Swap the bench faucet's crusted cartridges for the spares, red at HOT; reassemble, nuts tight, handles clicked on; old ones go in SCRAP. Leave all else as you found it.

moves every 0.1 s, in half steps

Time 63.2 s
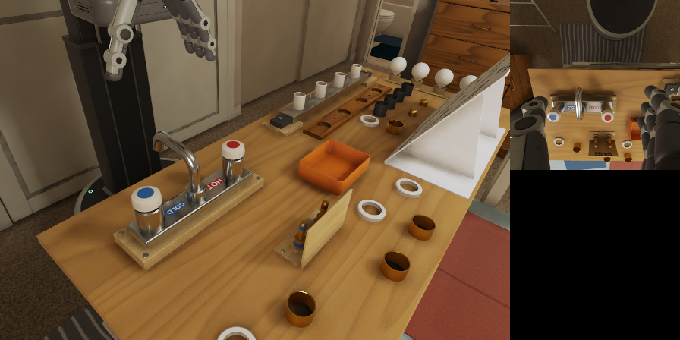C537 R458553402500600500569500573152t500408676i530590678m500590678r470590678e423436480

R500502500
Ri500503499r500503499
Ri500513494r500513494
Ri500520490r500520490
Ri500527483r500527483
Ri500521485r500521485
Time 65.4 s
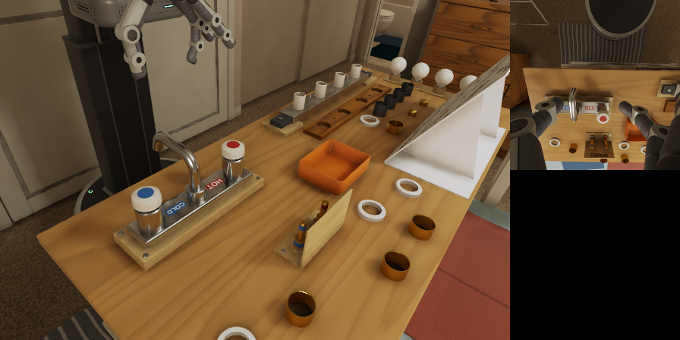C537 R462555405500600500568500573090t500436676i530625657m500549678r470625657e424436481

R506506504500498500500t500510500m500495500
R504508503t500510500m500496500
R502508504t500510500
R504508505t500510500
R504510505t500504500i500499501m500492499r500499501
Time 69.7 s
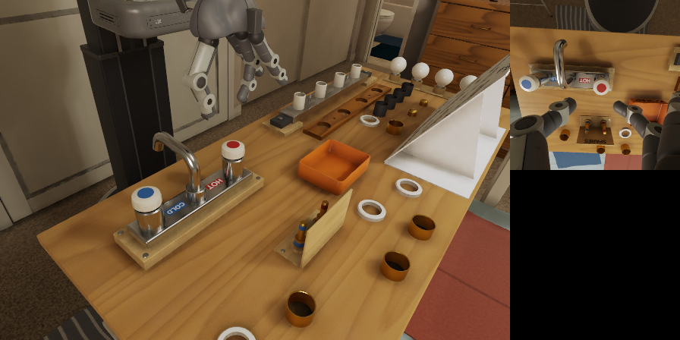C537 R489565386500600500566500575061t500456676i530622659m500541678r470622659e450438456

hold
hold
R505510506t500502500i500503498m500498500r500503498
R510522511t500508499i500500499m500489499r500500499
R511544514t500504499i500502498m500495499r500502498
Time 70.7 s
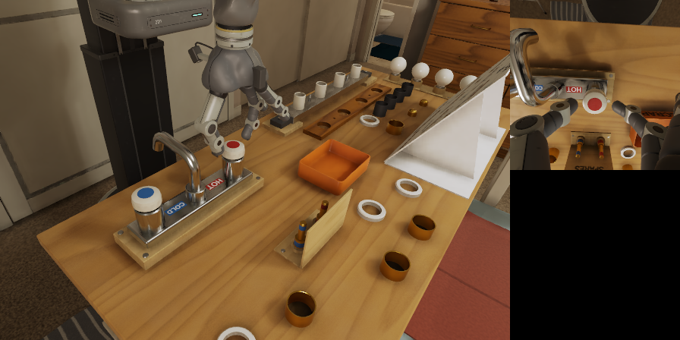C537 R491588389499600500566500575056t500459675i530625657m500539678r470625657e457446447

R498534501t500511500m500488500
R500522500t500511500m500488500
R500512500t500511500m500494500
Rt500508498i500497502m500485495r500497502
Rt500523491i500493506m500462483r500493506
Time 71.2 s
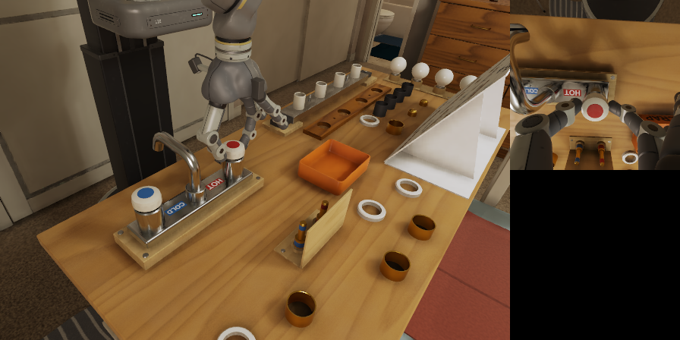C537 R491592389500600500566500575040t500467676i530623658m500531678r470623658e458448444

Rt500536483i500493506m500444468r500493506
Rt500538482i500492506m500444467r500492506
Rt500539482i500492506m500443467r500492506
Ri500492506r500492506
Ri500492505r500492505
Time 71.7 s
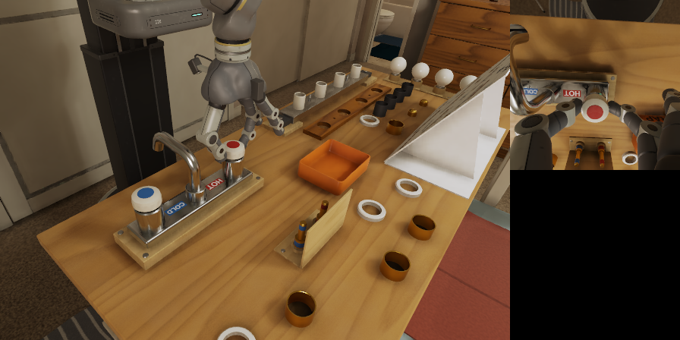C537 R491592389500600500566500575037t500469675i530611668m500529677r470611668e458448444

R502500499i500492505r500492505
R502492499i500492505r500492505
R502480499i500492505r500492505
R502468499
R504462500
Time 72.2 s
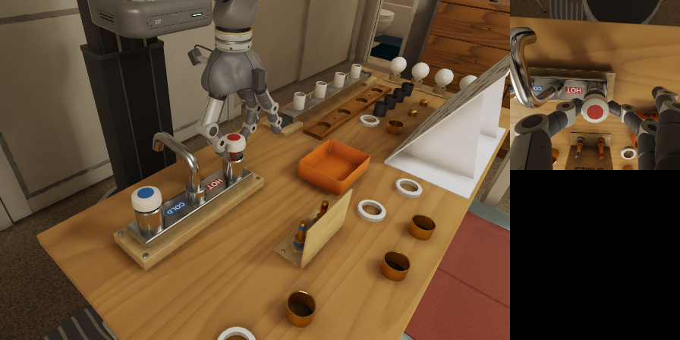C537 R492587389500600500566500575037t500469675i530600675m500530677r470600675e457446446

R520468499
R538482501
R567508514
R585532534
R579554557
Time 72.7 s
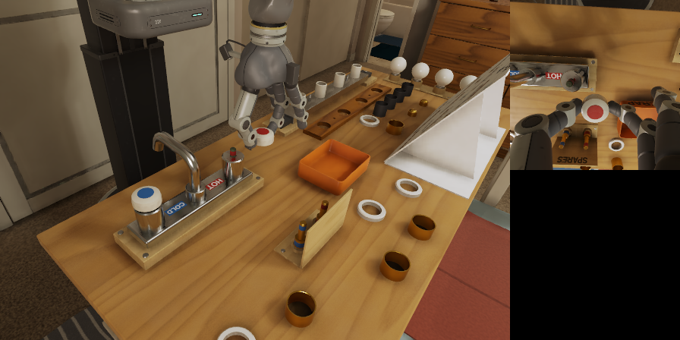C537 R508588395500600500566500575037t500469675i530599675m500530677r470599675e463448448

R559570571
R532580571
R513584558e542528500
R503574534
R500560513
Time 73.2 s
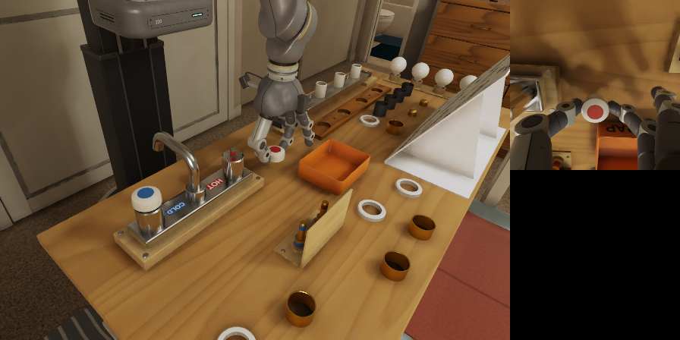C537 R514608409499600500566501575037t500469675i530599675m500530677r470599675e476456448

R499540503
R498524501t500529488m500454478
R500510500t500510497m500483495
R500504500500498500500t500499500m500500501
Rt500498500m500502500
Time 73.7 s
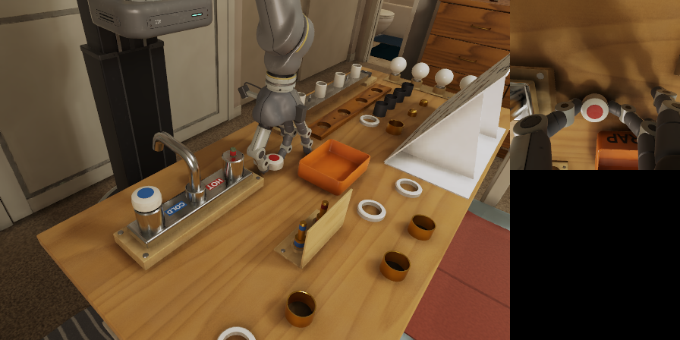C537 R514612409500600500565500576040t500467675i530599675m500530677r470599675e478460446

Rt500498500m500503500
Rt500499500m500503500
Rm500503500
Rt500499500
Rm500503501
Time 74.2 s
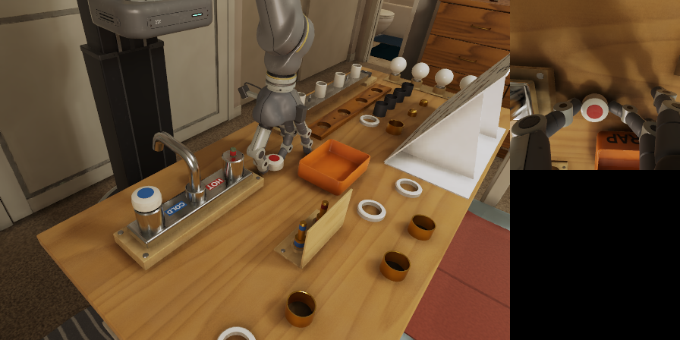C537 R514612409500600500565500576045t500465675i530599675m500533677r470599675e478460446

R500498500
R500486500m500503501
R497466499t500496500i500508495m500505500r500508495
R495438498i500515491r500515491
R488418488t500496501i500516490r500516490
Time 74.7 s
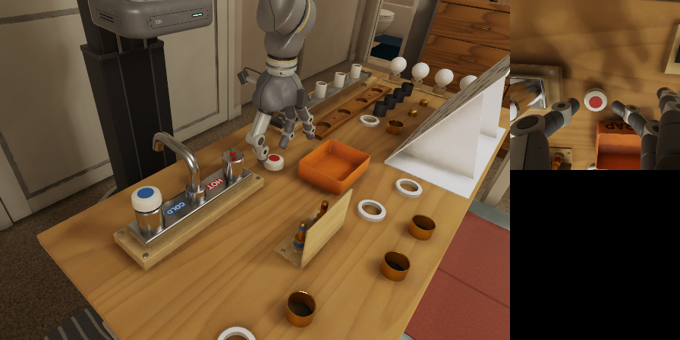C537 R513602409500600500565500576053t500461675i530610669m500538678r470610669e474454449

R467412469t500497501i500514490r500514490
R448420452i500509493r500509493
R434432441
R430452438i500505496r500505496
R436476442500502500500i500505496r500505496
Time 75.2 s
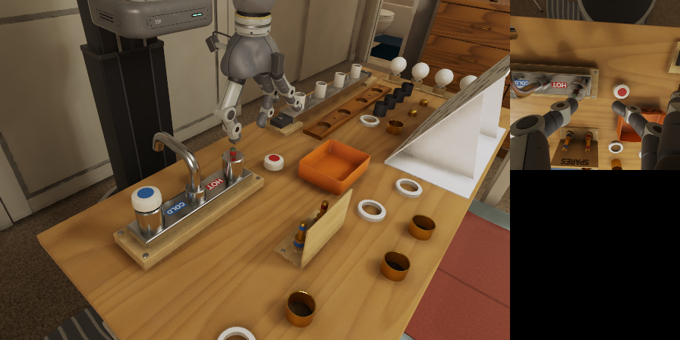C537 R497583395500600500565500576056t500459676i530621660m500539678r470621660e458444451

R450504453
R470534475e505516478
R486554489
R498562496
R499556498t500507500m500494500
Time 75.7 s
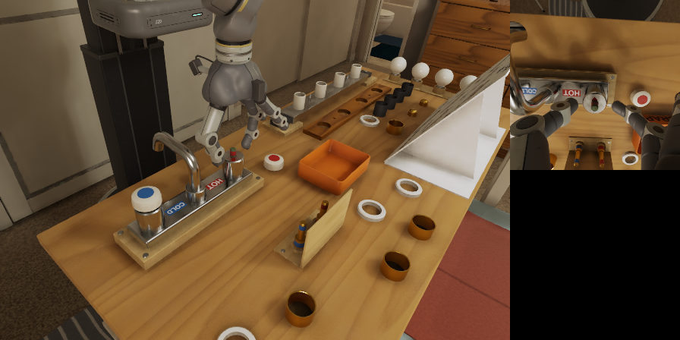C537 R491594389500600500566500575056t500459676i530624657m500539678r470624657e459449444

R500540500t500501500m500499500
R501524502t500504499i500498502m500494499r500498502
Rt500505500i500500499m500495500r500500499
hold
Ri500501499m500496501r500501499
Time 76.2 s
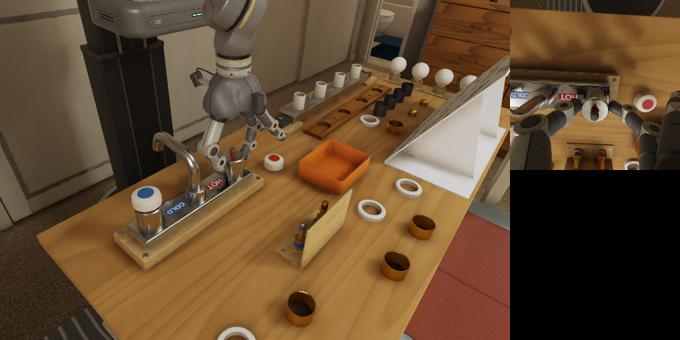C537 R492598389500600500566500575043t500466676i530621660m500532678r470621660e460452441

Rt500499500m500496500
Rt500503499i500503497m500495499r500503497
Rt500508498i500499501m500489497r500499501
Rt500513497i500494505m500484495r500494505
Ri500492506r500492506
R500496500t500512497i500492506m500483495r500492506
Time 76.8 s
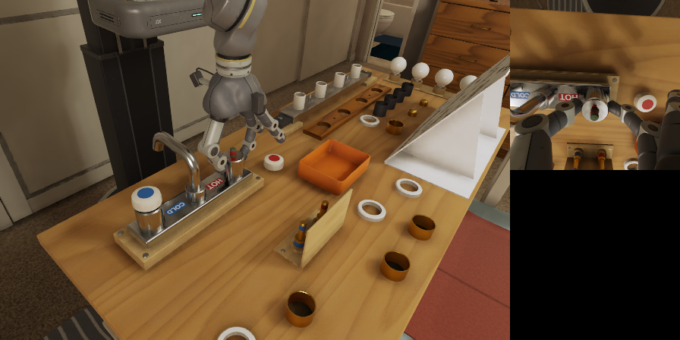C537 R492598389500600500566500575039t500467676i530616664m500530678r470616664e460452441

R500484500t500512497i500492505m500482495r500492505
R500464500i500492505r500492505
R500438500i500492505r500492505
R500424500i500492505r500492505
R502430495
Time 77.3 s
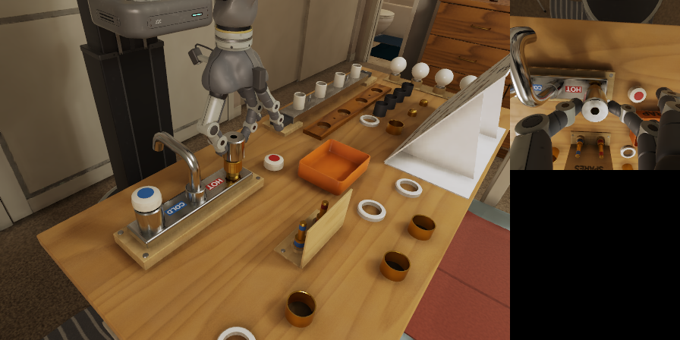C537 R492585389500600499566500575039t500468676i530604672m500530678r470604672e456445448

R512454483
R529490459
R542526440
R549558427
R546580431
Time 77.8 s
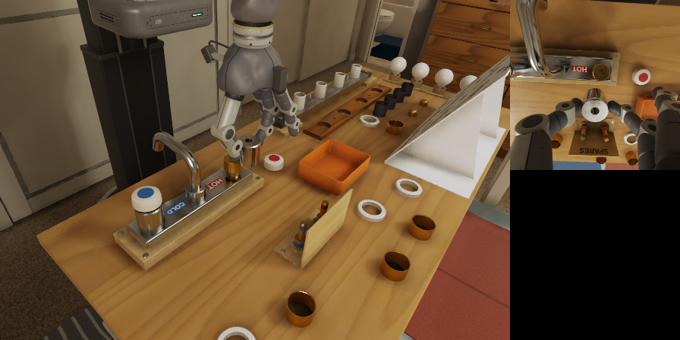C537 R499583379500600500566500575039t500468676i530601674m500530678r470601674e461453441

R536592447
R524588466
R512574483
R505556496
R500536500
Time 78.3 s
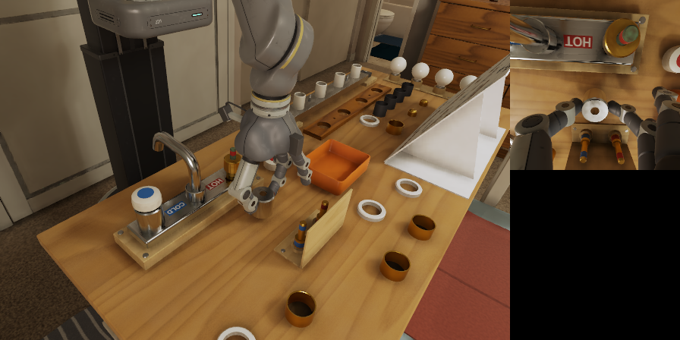C537 R506606368500600500566500575039t500468676i530601674m500530678r470601674e468470429

R498520501t500507498m500489497
R500510500t500501500m500498500
R500504500500498500500t500499500m500501500
Rt500498500m500502500
Rt500497500m500503500
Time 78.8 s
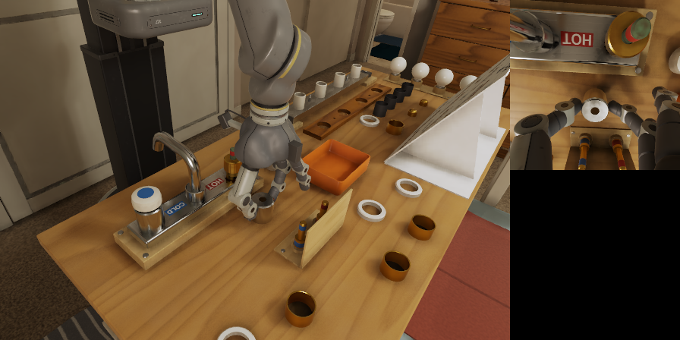C537 R506608368500600500565500576044t500465676i530601674m500533678r470601674e468471428

Rt500497500
Ri500502499m500502500r500502499
R501498502i500512492r500512492
R500486500t500499500i500514491m500501500r500514491e503488512
R498468501500512500500i500514490m500501500r500514490
R499446503500542500500t500499500i500513490r500513490
